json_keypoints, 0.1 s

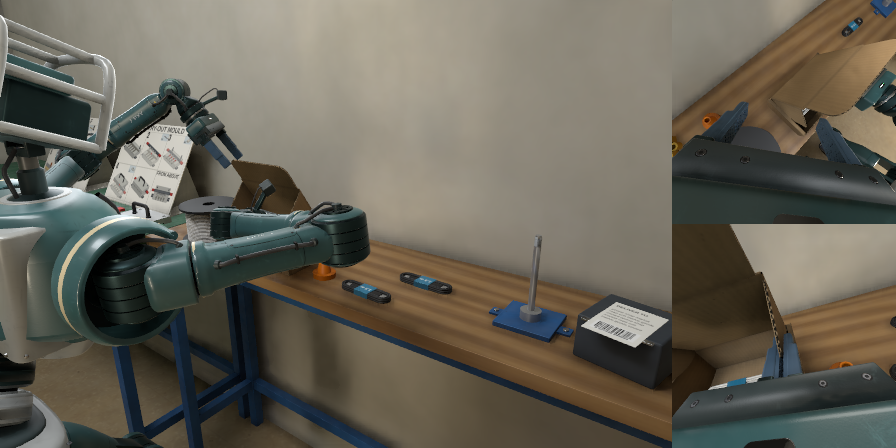R 523 -93 105, 96 -2 -27, -3 -100 -3, 2. L 534 144 234, 34 -49 -80, -83 -56 -1, 95. Base. Camera -247 -851 463, 73 61 -32, 64 -77 -3
{"right": {"points": [407.6, -90.9, 136.9, 523.6, -82.1, 105.4, 522.9, -104.2, 104.7]}, "left": {"points": [493.0, 202.9, 329.7, 486.0, 111.4, 233.2, 581.7, 176.2, 234.0]}, "base": [0.0, 0.0, 0.000]}

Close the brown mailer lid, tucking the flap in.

{"right": {"points": [407.9, -90.8, 136.5, 523.9, -83.3, 104.9, 523.3, -103.3, 104.3]}, "left": {"points": [523.5, 199.2, 346.6, 500.7, 112.5, 248.1, 605.2, 161.6, 248.5]}, "base": [0.1, -0.1, 0.000]}
